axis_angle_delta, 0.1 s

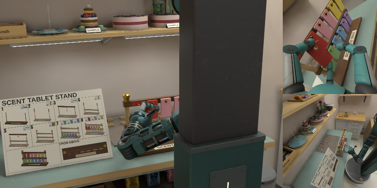R 329 29 167, 68 -69 -22, -34 -3 -94, 74, tips 0 -55 152, 25 14 149, -45 26 152. Base. Camera -923 499 667, 91 -31 -28, -33 -94 -3

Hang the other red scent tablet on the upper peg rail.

position: 0.9 1.7 1.5; rotation: -0.99 -0.02 0.12 12.8; gripper: 6.1; thumb: 0.0 0.9 0.0; index: 0.7 0.4 0.2; middle: 1.1 -1.0 -0.1
base: 0.0 0.0 0.0
